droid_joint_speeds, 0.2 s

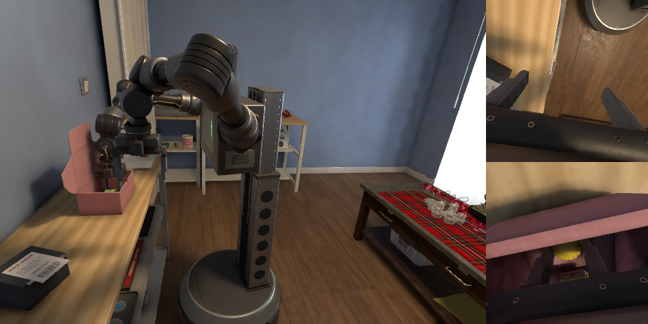R joints 102 4 -117 89 -64 12 95, 528 -55 21, 0 0 -100, -99 17 0, 42. L joints 144 47 -122 131 -76 33 -112, 390 323 243, 0 0 -100, -98 18 0, 110. Torso joints 651. Base. Camera 353 1072 569, -31 -88 -36, -95 32 5

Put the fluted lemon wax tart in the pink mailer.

[0.00, 0.00, 0.00, 0.00, 0.00, 0.00, 0.00, 0.38, 0.00, 0.00, 0.00, 0.00, 0.00, 0.00, 0.00, 0.00, 0.000, 0.000, 0.000, 0.00]
